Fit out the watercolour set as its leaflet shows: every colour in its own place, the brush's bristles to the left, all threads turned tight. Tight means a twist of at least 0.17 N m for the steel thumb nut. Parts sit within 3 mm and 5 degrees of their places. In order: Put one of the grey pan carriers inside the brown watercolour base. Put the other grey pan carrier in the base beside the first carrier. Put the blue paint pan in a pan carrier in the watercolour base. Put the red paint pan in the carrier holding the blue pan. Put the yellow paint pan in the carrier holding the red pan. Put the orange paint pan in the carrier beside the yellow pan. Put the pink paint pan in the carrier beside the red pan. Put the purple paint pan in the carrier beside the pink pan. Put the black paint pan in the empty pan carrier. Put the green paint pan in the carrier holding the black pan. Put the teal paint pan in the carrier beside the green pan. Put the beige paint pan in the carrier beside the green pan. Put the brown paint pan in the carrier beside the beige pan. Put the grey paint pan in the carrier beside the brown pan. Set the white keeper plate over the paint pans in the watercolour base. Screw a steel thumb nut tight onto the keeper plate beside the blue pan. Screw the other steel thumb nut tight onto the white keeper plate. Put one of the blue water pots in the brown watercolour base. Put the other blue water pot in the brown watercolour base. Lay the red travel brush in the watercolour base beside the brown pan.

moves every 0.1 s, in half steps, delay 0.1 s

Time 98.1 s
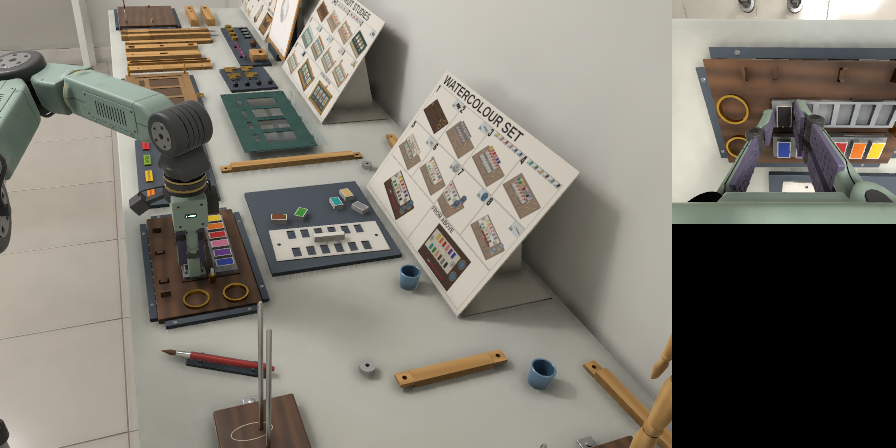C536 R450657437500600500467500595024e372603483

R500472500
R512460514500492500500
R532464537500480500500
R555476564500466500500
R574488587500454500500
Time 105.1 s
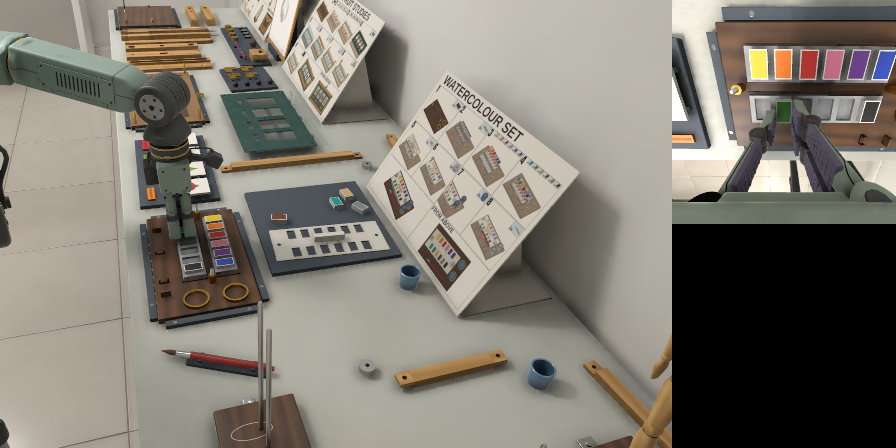C536 R439657462502600501532500405018e348587472

hold
hold
R500500500500500500510
R500500500500500500506
hold
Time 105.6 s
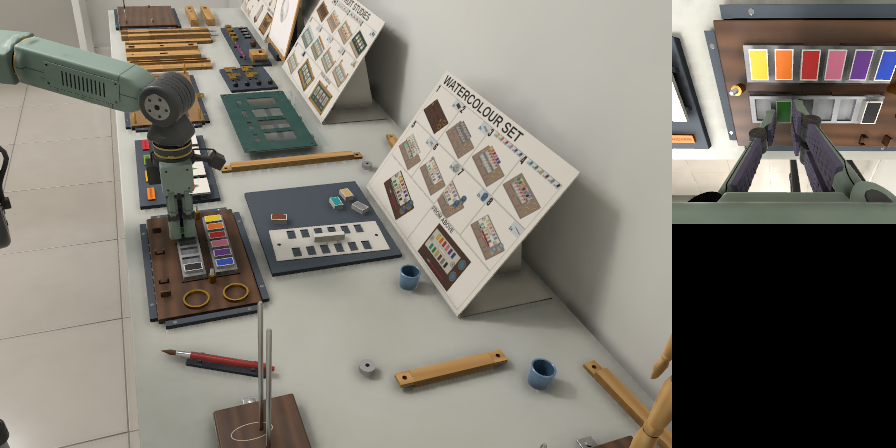C536 R439657462500600500532500405020e350587473

hold
R500498500
R500482500
R506464502
R529458514
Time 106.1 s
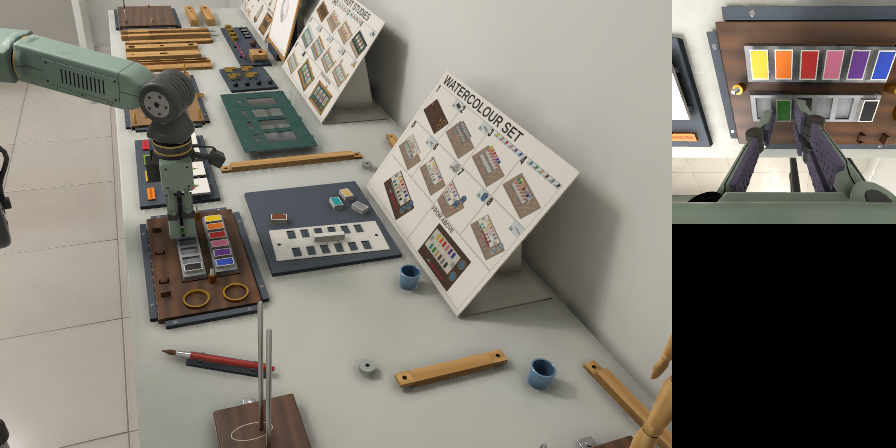C536 R439655462500600501532500405024e350586473

R557466528
R589482546497498501500
R609494556499496502511
R618500560
R622502562
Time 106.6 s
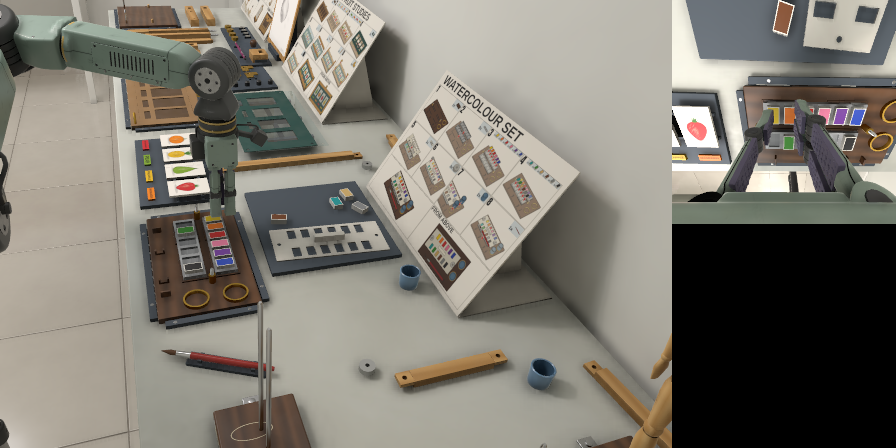C536 R459649472499600499534500406029e367583478

R623502563501498498500
R622500562
R621500564503498497500
R617502562503498497500
R614506559
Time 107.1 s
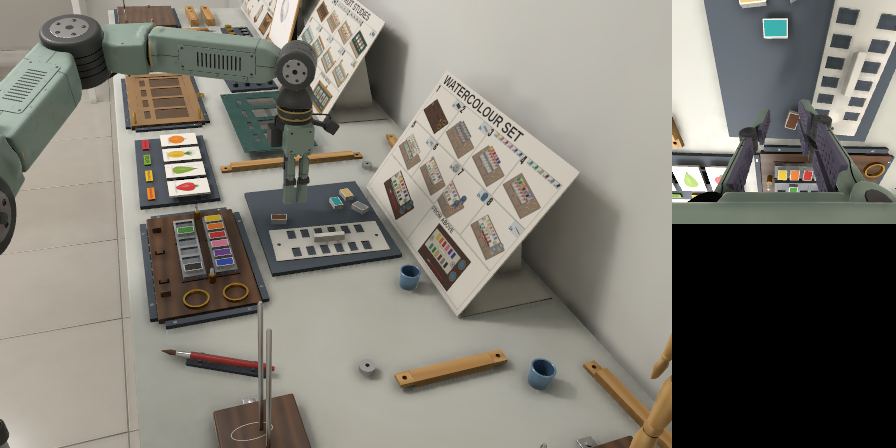C536 R491649488499600499535499406035e398586481

R602512552503498499500
R573518537
R543524522
R515518511
R504508506
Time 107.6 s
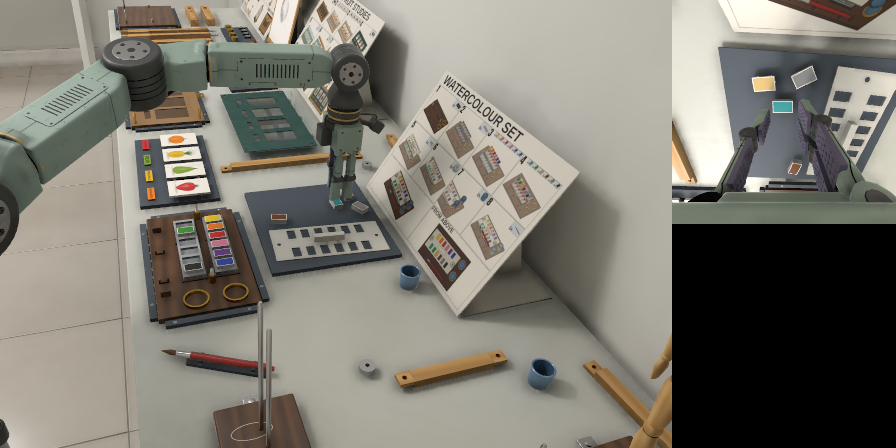C536 R511652497499600499536500407035e423592476

hold
hold
hold
R500512500
R499524502
R499528502
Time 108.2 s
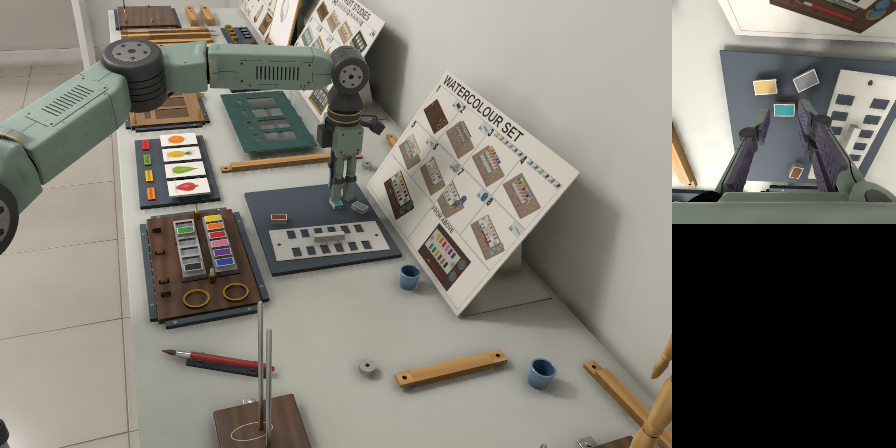C536 R511653498500600500536500407035e423593476

R500524500
R500514500
R500508500
hold
R500500500500502500489
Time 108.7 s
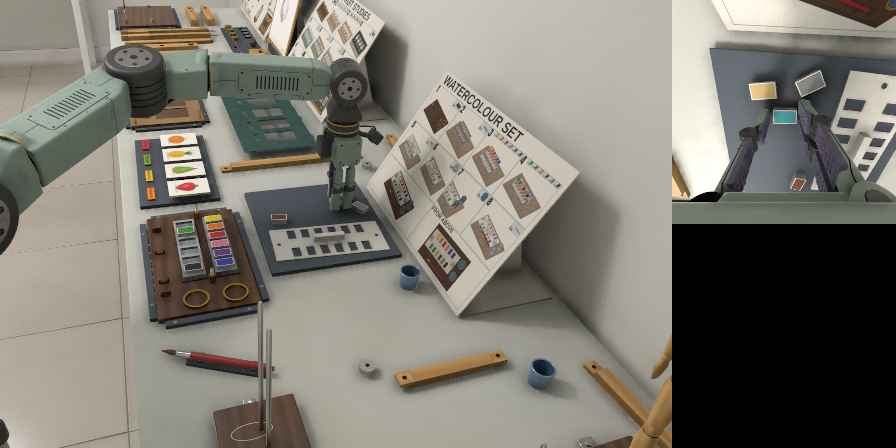C536 R511659498500600500536500407035e423595477

R500500500
hold
hold
hold
R500502500500498500494
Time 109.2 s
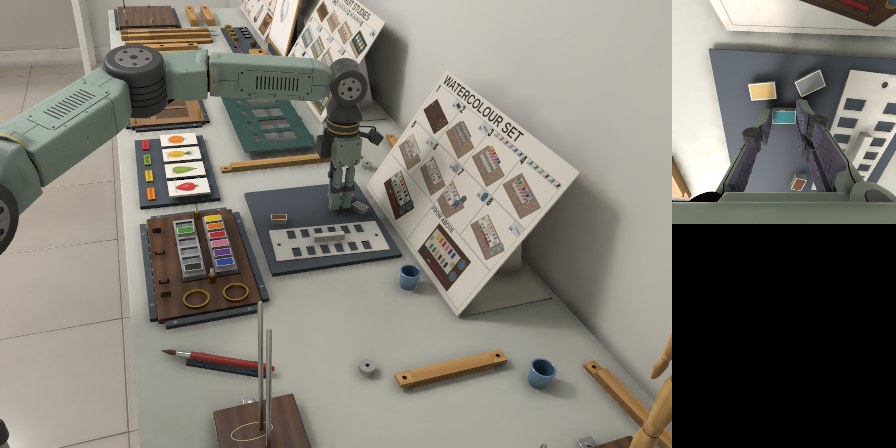C536 R511659498500600500535500406029e423595477

hold
R500502500500500500500
hold
R500498500
R500486500
R498470499500502500500
R483452493502516501500
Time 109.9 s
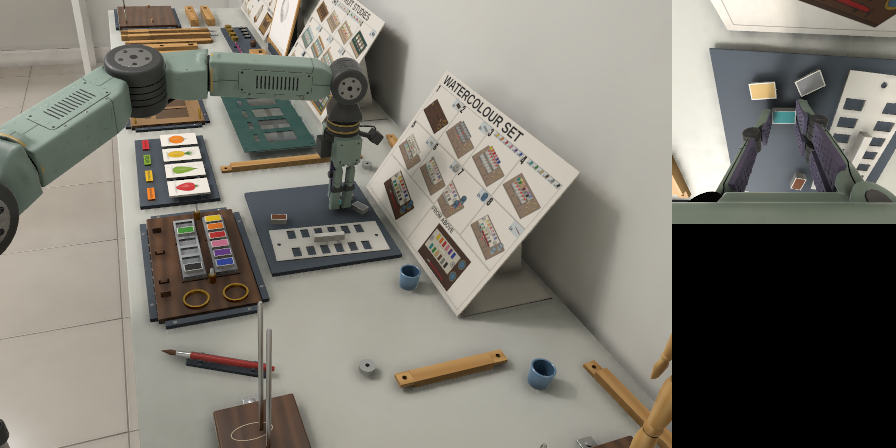C536 R511658498500600500536500407029e423595476

R465444485503532503500
R434456472502550505500
R406476460503562508500
R393492455506566507500
R389496454506566507500e390490514
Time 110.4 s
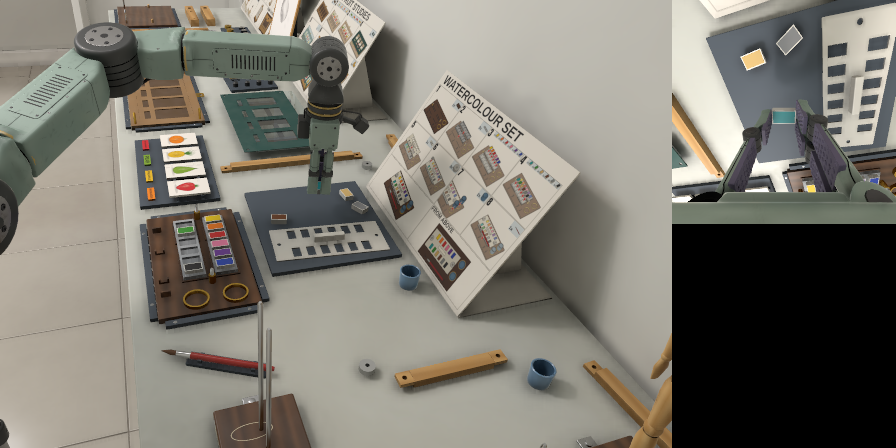C536 R498647493498600504503504400029e410587479

R389500454506566507500e390494508
R391502454506566507500
R392502452507568505500
R389502454507568505500
R391500454506566502500
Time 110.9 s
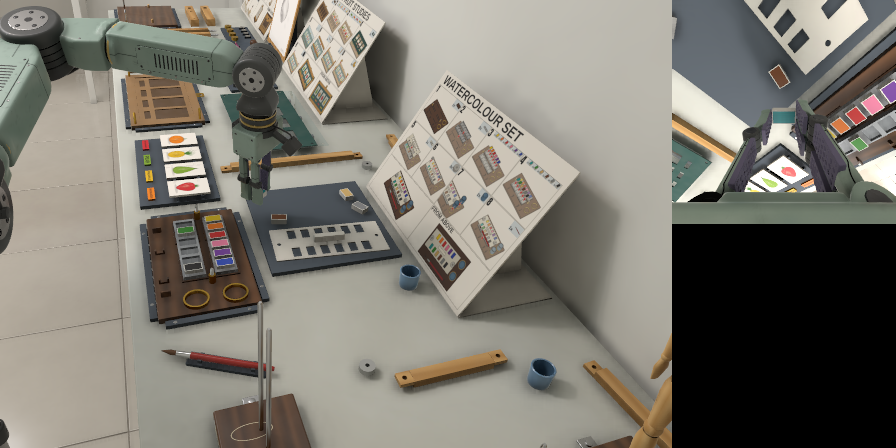C536 R469647481499599513446511417029e380584481

R391500454506566500500
R399508456506564500500
R410516460506558500500
R440524473503542499500
R467526486500524500500
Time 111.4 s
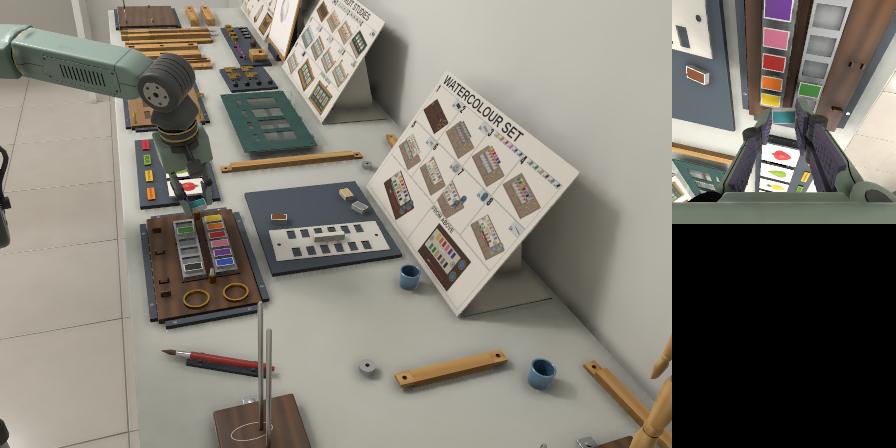C536 R443648470508598519410515460029e348587472

R487520495500510500500
hold
hold
hold
hold
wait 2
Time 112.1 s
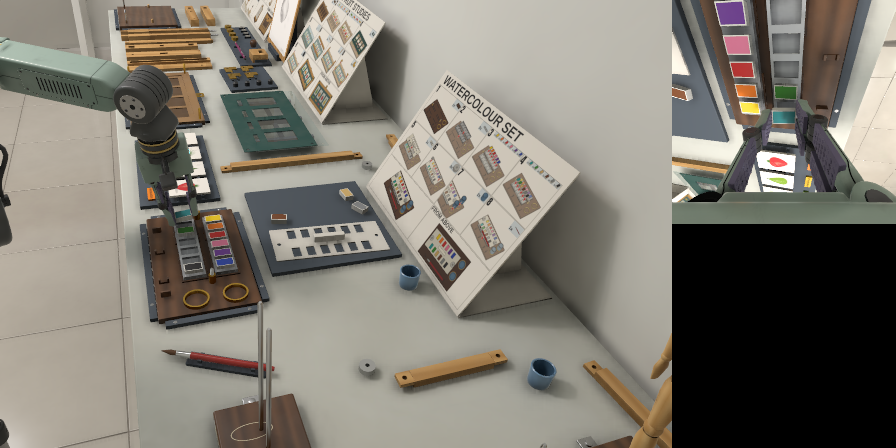C536 R438652468511598518406516470029e342591470

R500508500
R500516500
R500518500
R500512500499500502500
R500506500495500502500
R500504500490498504500
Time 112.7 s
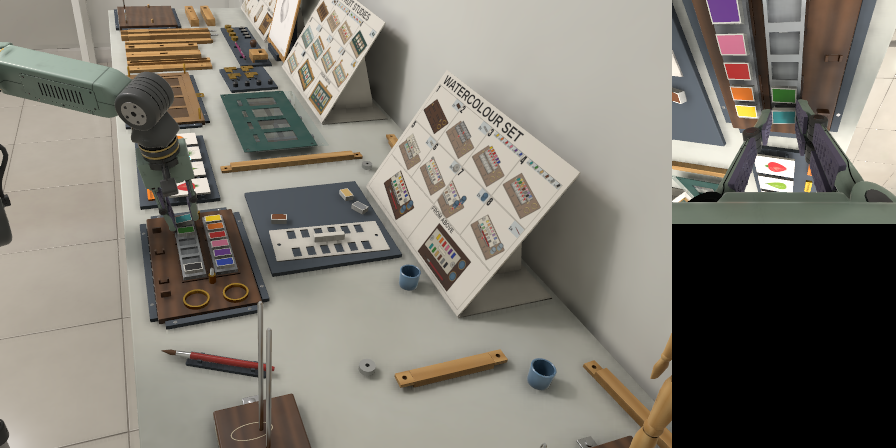C536 R438655468510598518406515470029e342592470

R499504502484498508500
R501504503478498510500
R503504503481500509500
R501504503487500505500
R501504503491500505500
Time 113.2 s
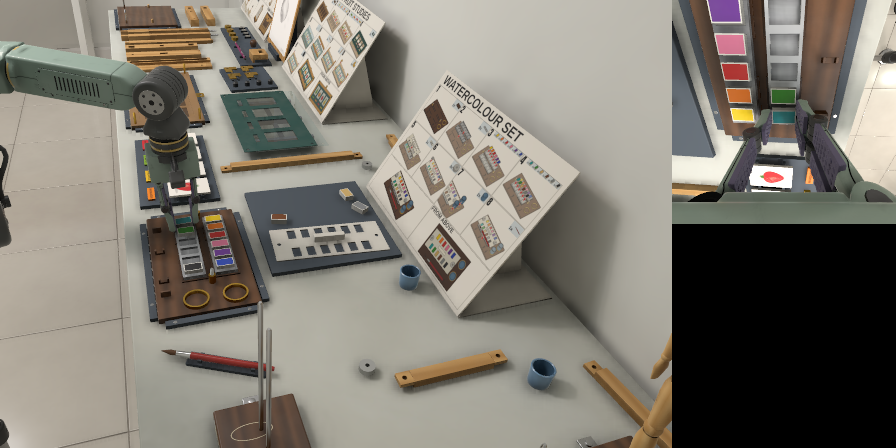C536 R438656469503600504405505468029e346593473

R501504503496500505500
R502504501498500504500
hold
hold
hold
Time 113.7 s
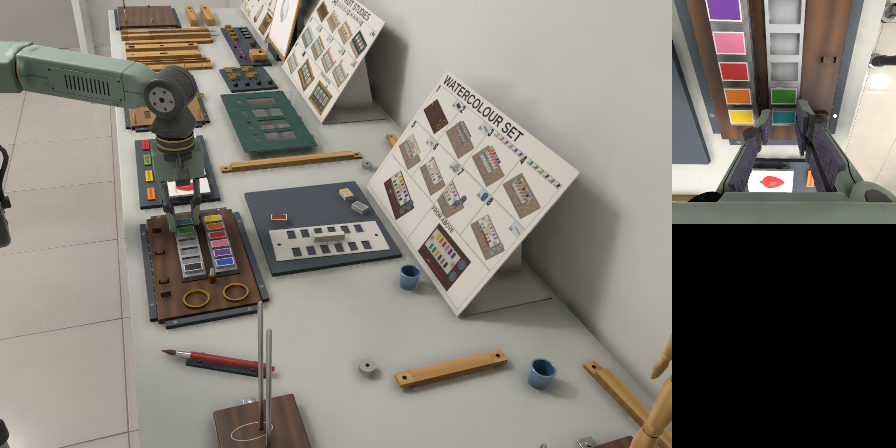C536 R439657469500600500405500468029e348593474

R500500500500500500510
R500500500500500500506
hold
hold
R500498500
R500482500
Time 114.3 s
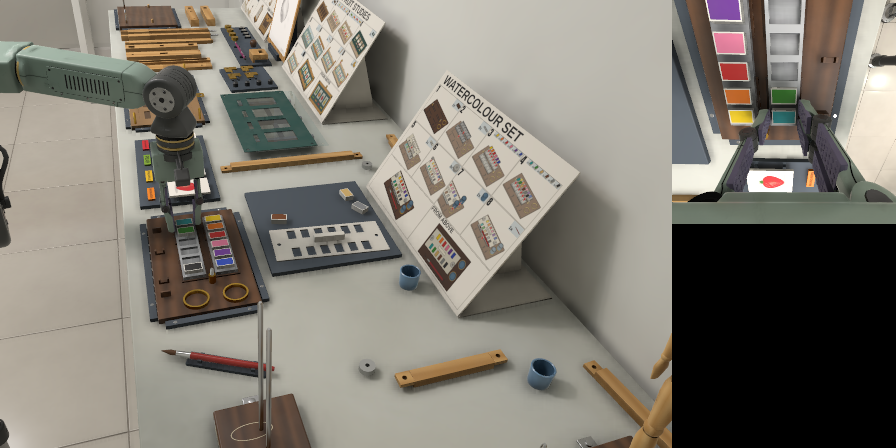C536 R439657469500600500405500468035e348593474

R504464502500498500500
R526460515500484500500
R554468527500466500500
R584482542500448500500
R602492552500436500500
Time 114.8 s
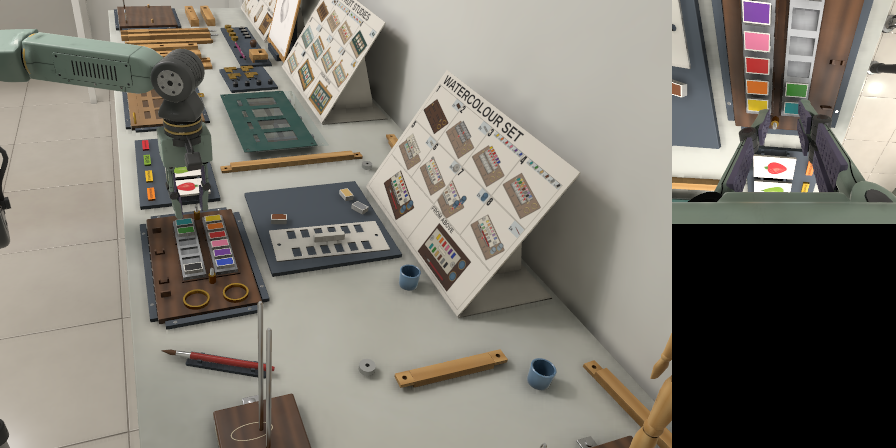C536 R444650472500600500410500457035e354589475

R609500556500432500500
R609500555501432498500
R611500555503430499500
R609500556503432499500
R610502557503430499500
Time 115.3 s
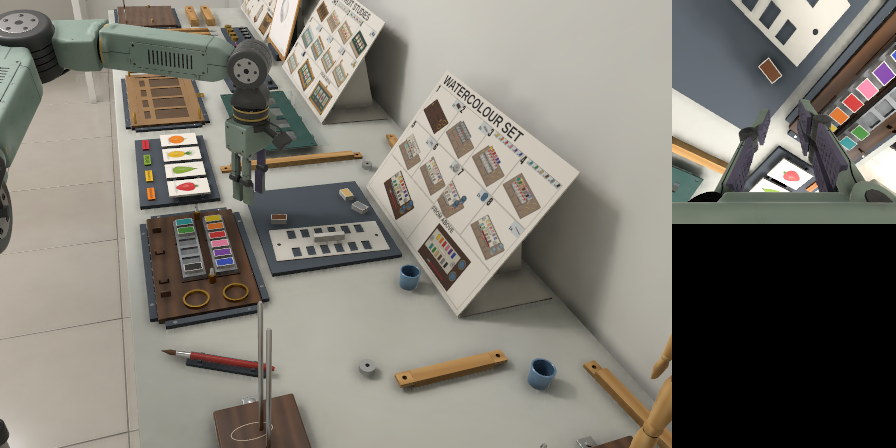C536 R472649485500600499450499413035e382586481

R610502557503430499500
R613502556503430499500
R610502557503430499500
R605506555503434499500
R596510549503440499500
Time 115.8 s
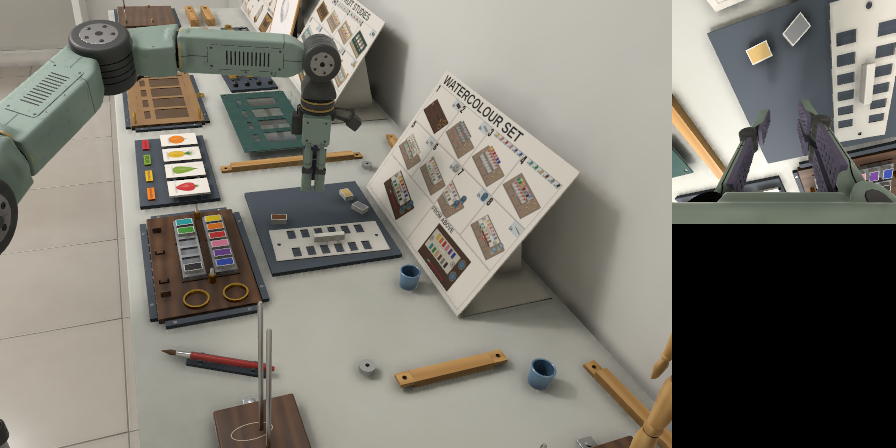C536 R500649499499600499510499400035e413588479

R568520535503456499500
R541526522503474497500
R515518511503488497500
R503506503503496499500
R499502502
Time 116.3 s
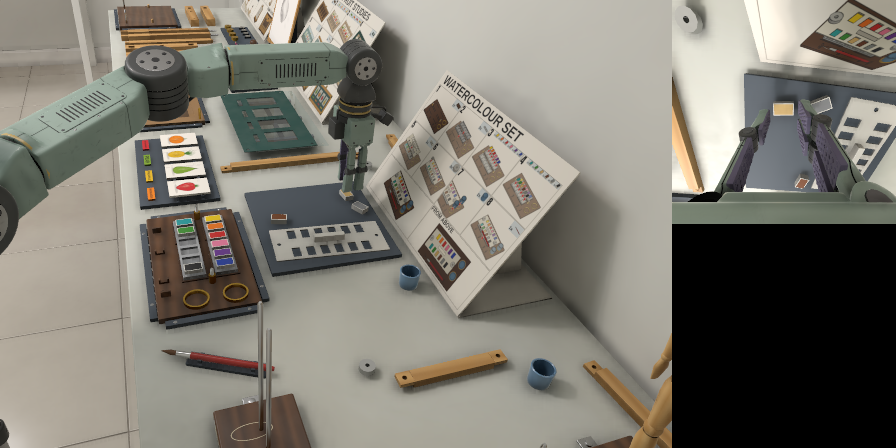C536 R516653507500600499543499409035e433593471

R499500502
hold
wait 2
R500512500
R500524500
R500530500
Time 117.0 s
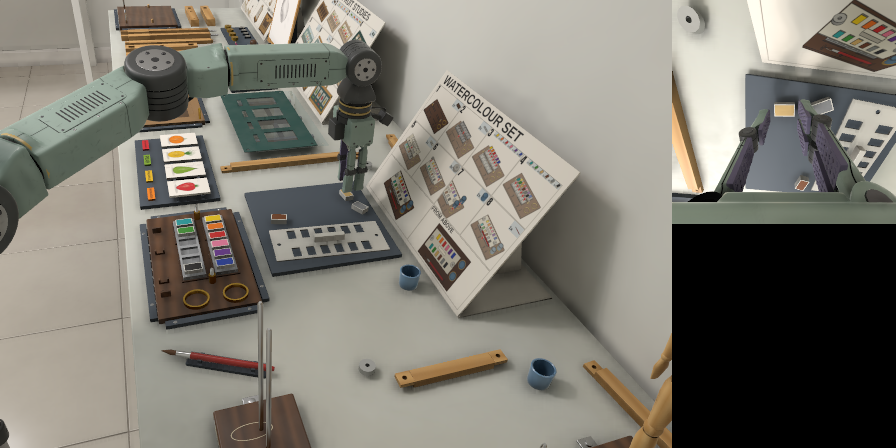C536 R516653507500600500543500410035e433594471

R500524500
R500516500
hold
hold
R500500500500500500489
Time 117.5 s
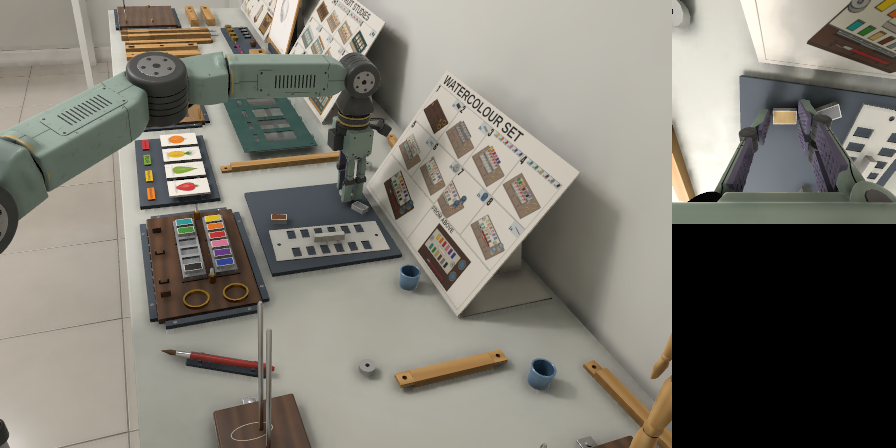C536 R516659507500600500543500410035e433596472

hold
hold
hold
hold
hold
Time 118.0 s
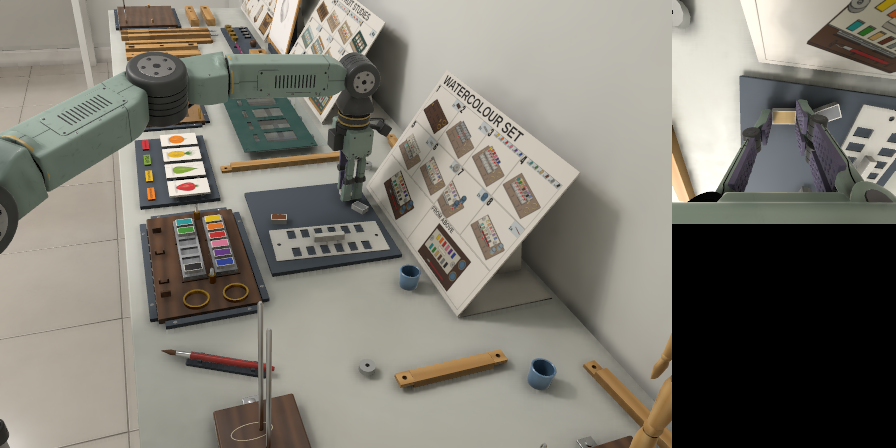C536 R516659507500600500543500410029e433596472

R500486500
R497470497500498500500
R483450489501486503500
R463442476500470504500
R432456454501456507500
R407478437501446509500
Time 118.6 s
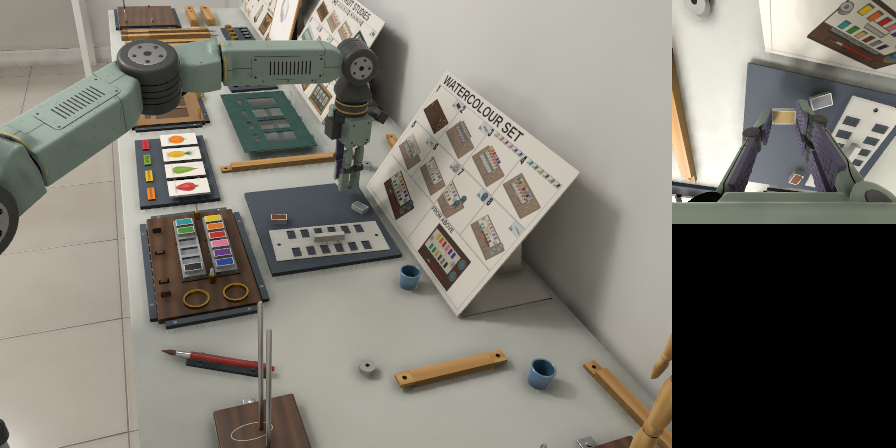C536 R512650505499600501552501415029e428590473

R394494427499442508500
R393498425496442509500
R391500424495440511500
R389500423494438510500e405494510
R389500423494438510500e399502508
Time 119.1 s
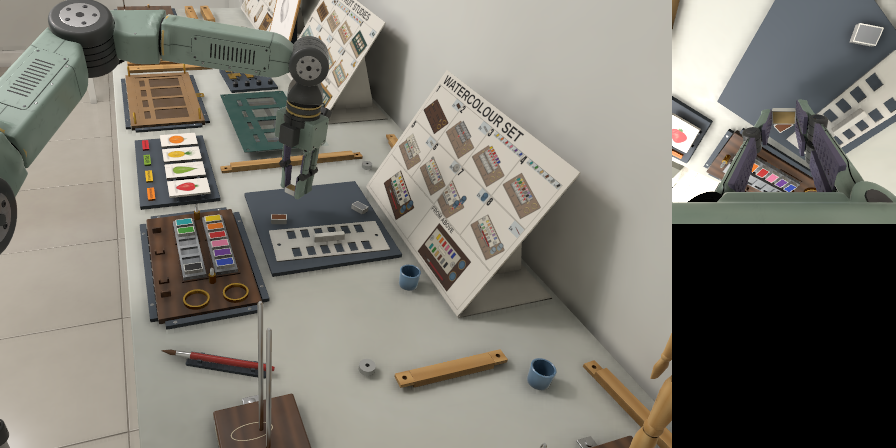C536 R486647487492600499586507450029e402578478

R389502423494440508500e401510504
R392500422492440510500e403510498
R395502425491440507500e401504489
R398506429491442507500e400492480
R407514433492448508500e408506481
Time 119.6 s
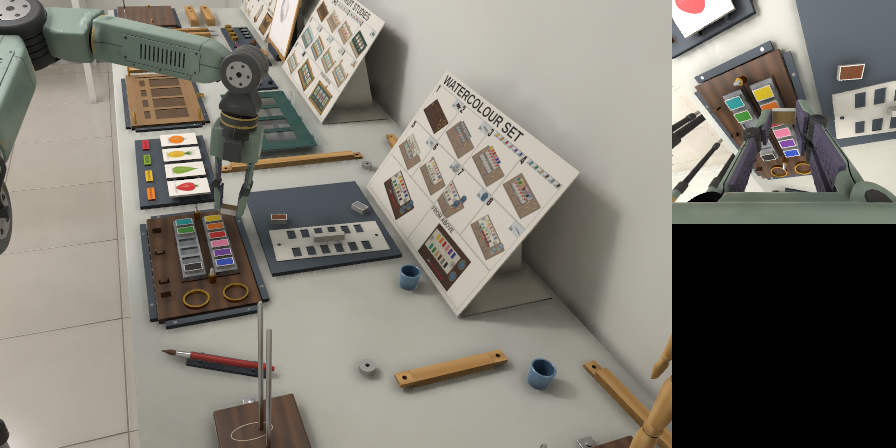C536 R458647468489599489599511501029e375579479

R437522454493462506500e438534493
R465528475495476502500e461538499
R489520491e484522502
hold
hold
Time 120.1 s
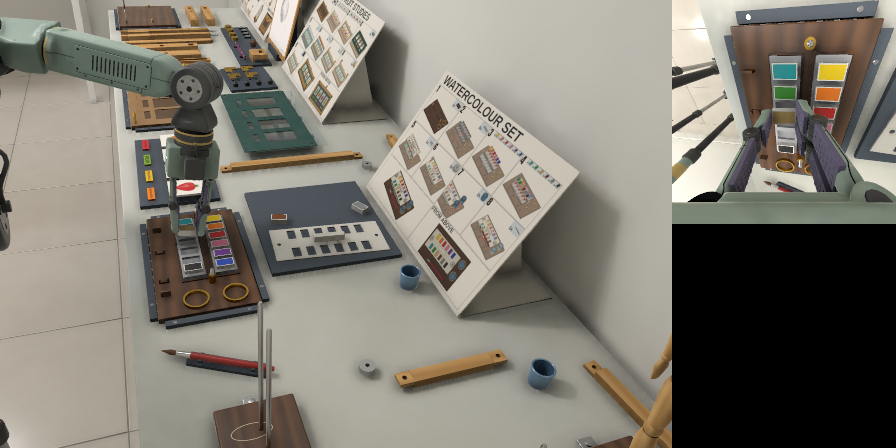C536 R443652458490598482594515529029e360584476

R500500500
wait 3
R500508500
R500516500
R500516500
R500512500
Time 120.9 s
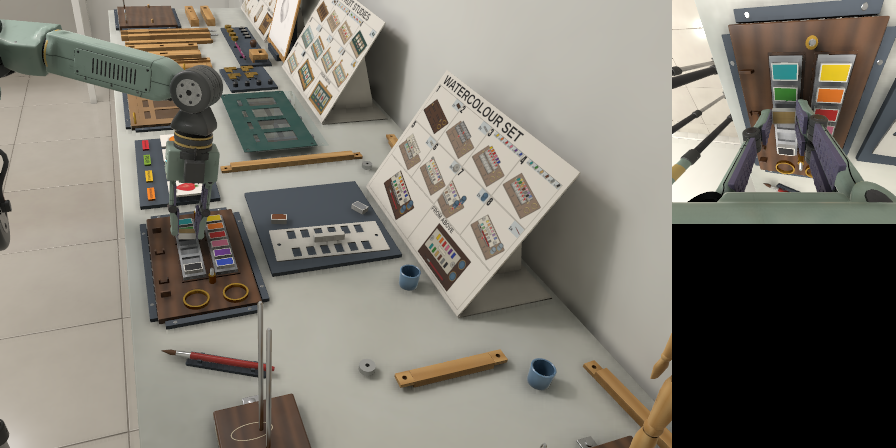C536 R443654458490598482594515529029e360585477

R500506500505500498500
R500504500510500496500
R499502497516498492500
R500504496522498490500
R500504496519500491500
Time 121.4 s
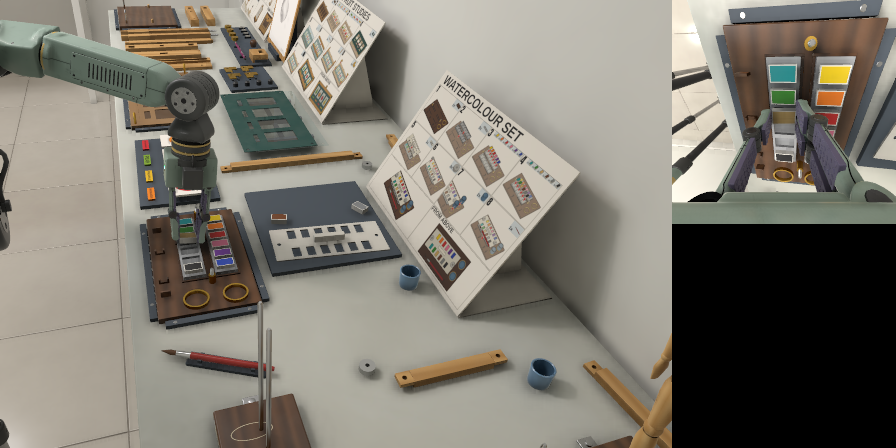C536 R443656457493599489595510530029e359583476

R499504497513500495500
R498504499507500494500
R498504499504500495500
R498502499502500496500
hold
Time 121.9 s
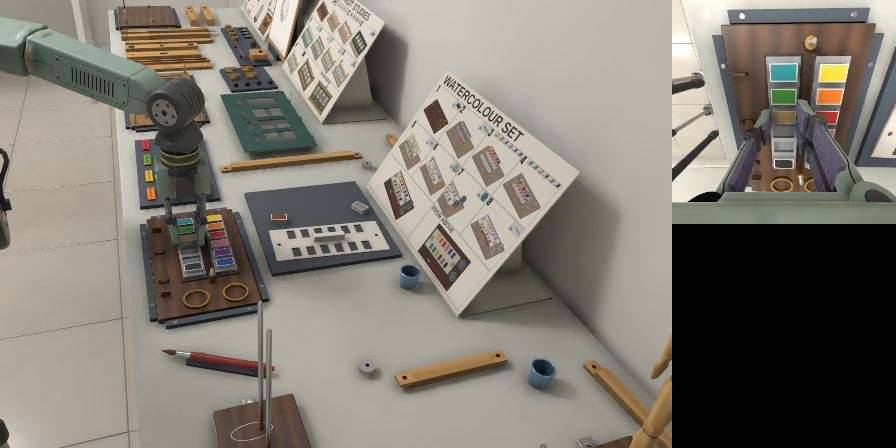C536 R443657457499600500595501531029e356581474

hold
R500500500500500500510
R500500500500500500506
hold
hold
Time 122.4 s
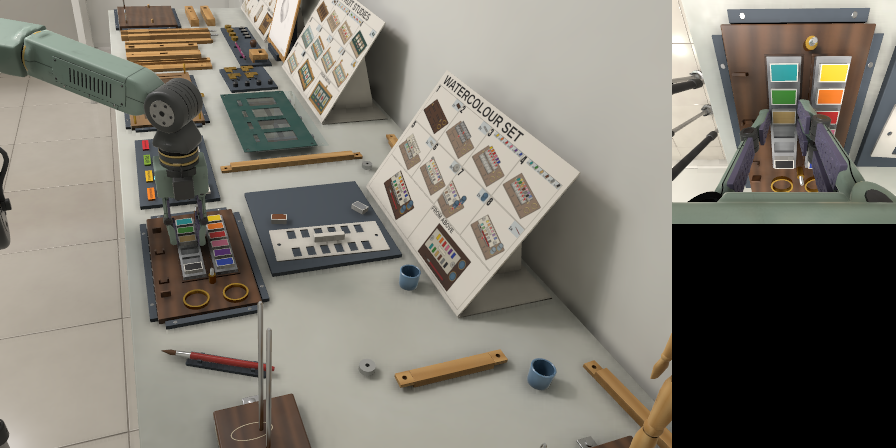C536 R443657457500600500595500531036e355581474

R500498500
R500482500
R503464503
R524458515500504500500
R549468529500510500500
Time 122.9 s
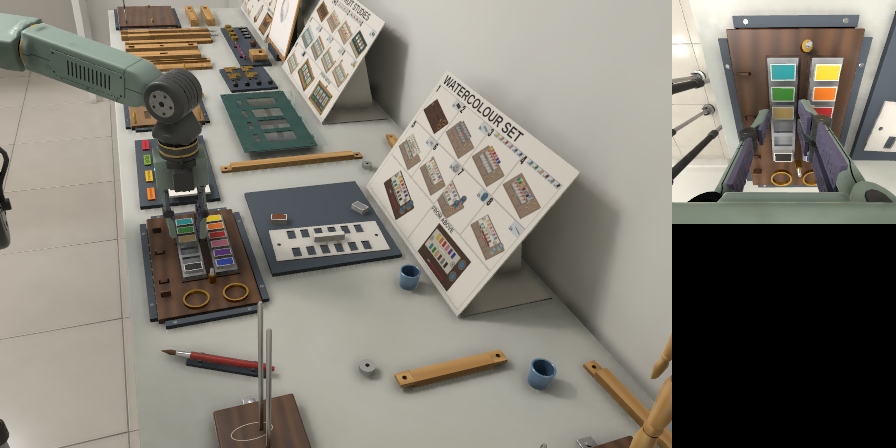C536 R443652457500600500595500531035e355580473

R576484547500514500500
R594494559500516500500
R607500566500518500500e602522532
R608502567500520500500
R602506562503518499500
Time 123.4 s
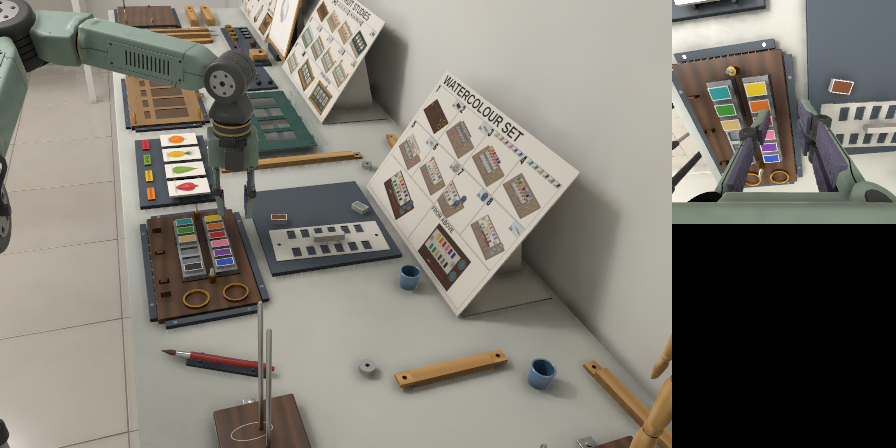C536 R466649470500600499598501518035e373581479

R590510555503516499500
R558520537503512499500
R532524522
R513516510
hold
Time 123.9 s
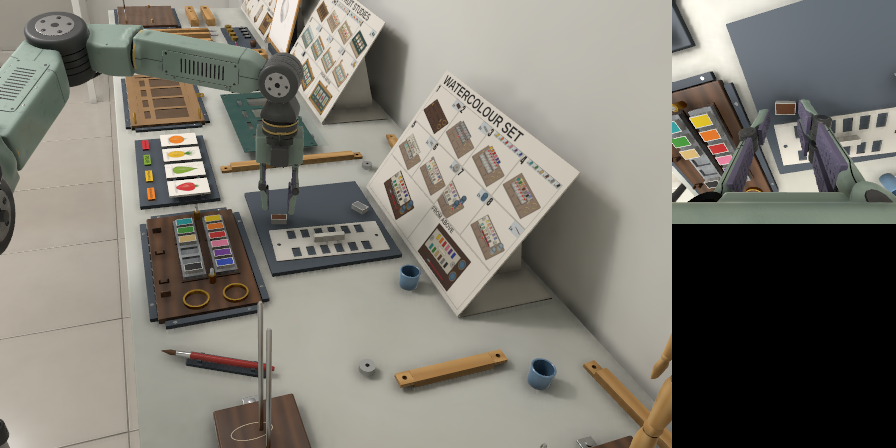C536 R482653480499600500600501507035e392586482

hold
hold
hold
R500512500
R498524499
R498530499
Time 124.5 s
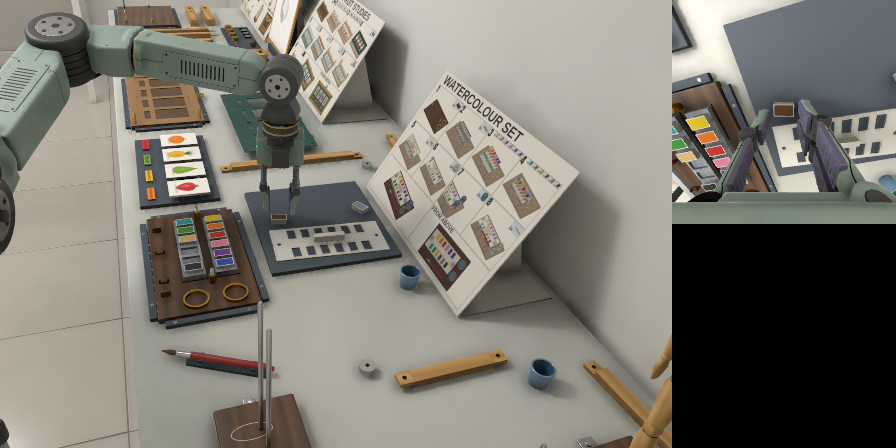C536 R482653481500600500600500508035e392586482

R500524500500502500500
R500514500
R500506500
R500502500
R500502500500500500489
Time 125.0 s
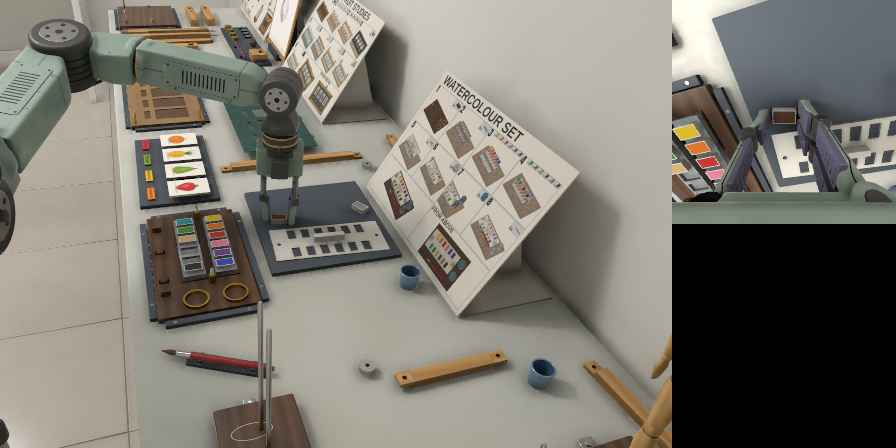C536 R482659481500600500600500507035e393589482

hold
hold
hold
hold
hold
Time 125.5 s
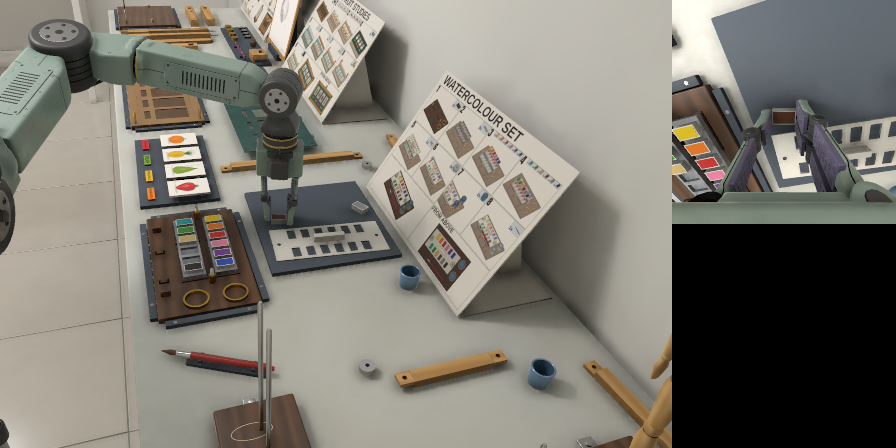C536 R482659481500600500600500507029e393589482

R500500500500500500495
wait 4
R500486500
R497468497498498499500
R484450487497494503500
R466444473493492506500
R437458448491488507500
R411476428490484509500e430484492
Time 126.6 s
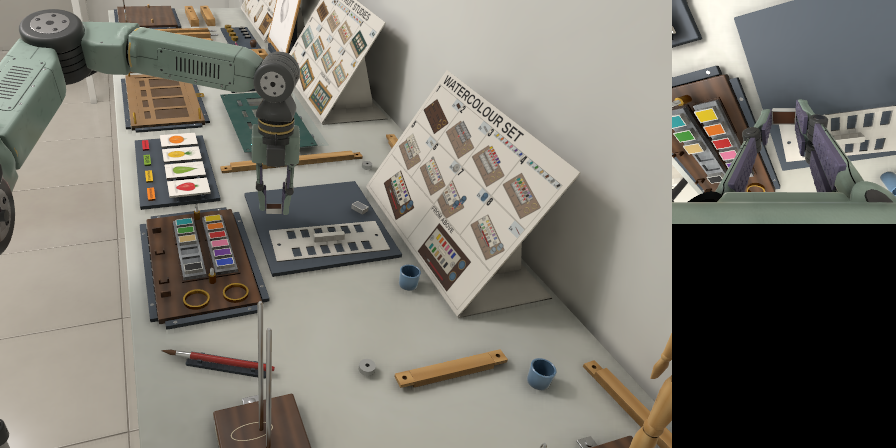C536 R479650478498600498599502510029e390584481

R398492418487482510500
R395500415485482511500
R401508420485482511500
R413516429487484510500
R442524452491490507500
